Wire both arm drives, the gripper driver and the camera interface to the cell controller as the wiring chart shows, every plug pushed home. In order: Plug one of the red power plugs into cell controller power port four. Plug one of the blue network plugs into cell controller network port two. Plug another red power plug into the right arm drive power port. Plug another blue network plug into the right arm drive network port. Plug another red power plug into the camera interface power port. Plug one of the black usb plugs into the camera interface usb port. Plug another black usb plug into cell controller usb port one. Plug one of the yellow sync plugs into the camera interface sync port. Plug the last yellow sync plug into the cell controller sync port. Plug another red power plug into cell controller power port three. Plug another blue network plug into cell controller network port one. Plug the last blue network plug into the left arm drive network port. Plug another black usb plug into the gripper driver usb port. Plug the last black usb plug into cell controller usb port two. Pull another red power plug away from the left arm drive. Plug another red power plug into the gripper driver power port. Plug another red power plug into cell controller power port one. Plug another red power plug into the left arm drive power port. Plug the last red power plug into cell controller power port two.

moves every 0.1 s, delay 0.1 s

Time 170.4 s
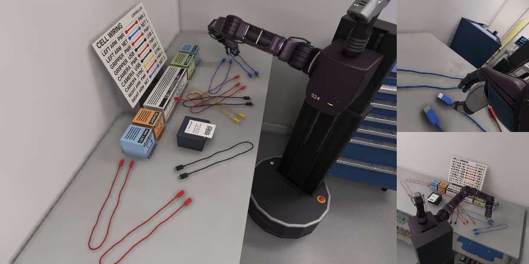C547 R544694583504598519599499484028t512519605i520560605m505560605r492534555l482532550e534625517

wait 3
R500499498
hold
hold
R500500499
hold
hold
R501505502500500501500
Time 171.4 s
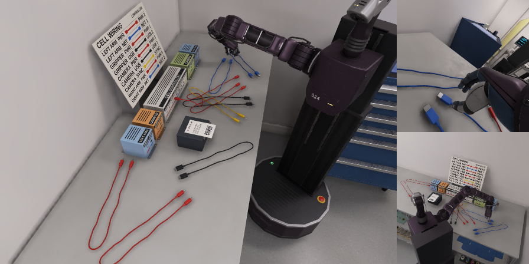C547 R544694583504598519599499484028t512519605i520560605m505560605r492534555l482532550e534625517

R502512505
R502517507
R502519506
R502518504
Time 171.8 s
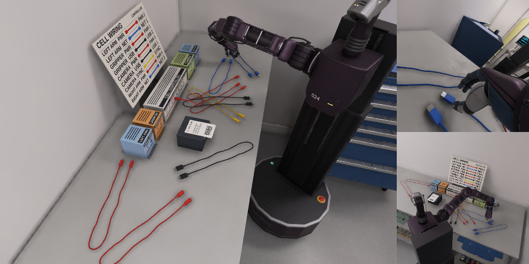C547 R544699585503598519599500484028t512519605i520560605m505560605r492534555l482532550e536629521

R501516502
R500513500
R501510499
R501506498
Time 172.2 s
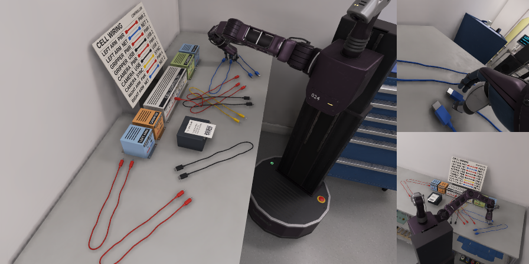C547 R545705587503598519599500484028t512519605i520560605m505560605r492534555l482532550e537632523

hold
hold
hold
R500500499t500507500i500495500m500495500
R500502499
